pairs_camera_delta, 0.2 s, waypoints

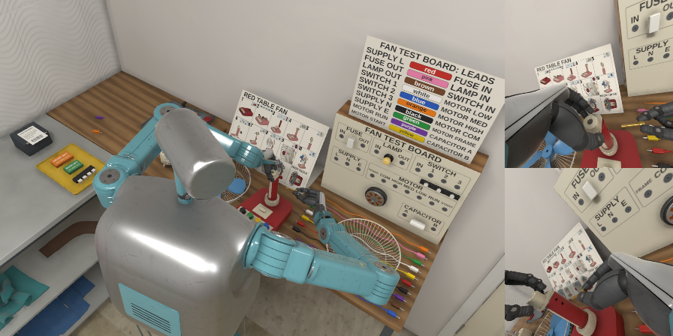R 166 87 1494, -81 -35 48, 59 -46 66, 0, tips 16 35 124, 16 56 126, 6 45 63. L 74 18 1481, 32 70 65, -13 70 -70, 42, tips 15 -18 124, 21 -75 125, 4 -75 125. Base. Camera 1281, 2 -70 -71

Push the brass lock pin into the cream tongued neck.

R: position x=-20 y=+0 z=+5 rotation rx=+5.4 ry=-1.3 rz=+2.9 grip=-1 thumb thumb_x=+2 thumb_y=+18 thumb_z=-7 index index_x=+3 index_y=-18 index_z=-7 middle middle_x=+0 middle_y=+0 middle_z=+0 | L: position x=-1 y=+0 z=+0 rotation rx=-0.6 ry=-0.4 rz=-0.2 thumb thumb_x=+0 thumb_y=+0 thumb_z=+0 index index_x=+0 index_y=+0 index_z=+0 middle middle_x=+0 middle_y=+1 middle_z=+0 | base forward=+0 left=+1 turn_left=+0.0
